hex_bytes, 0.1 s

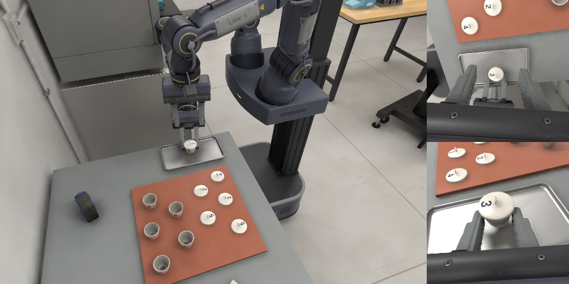R -79 654 669, 10 44 -89, -99 0 -11, 34. L -65 467 571, 0 100 0, -99 0 -11, 52. Camera 684, 0 69 72, 100 0 0

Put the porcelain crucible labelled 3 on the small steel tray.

7E57FD80D800800800BA5800800800800800800737
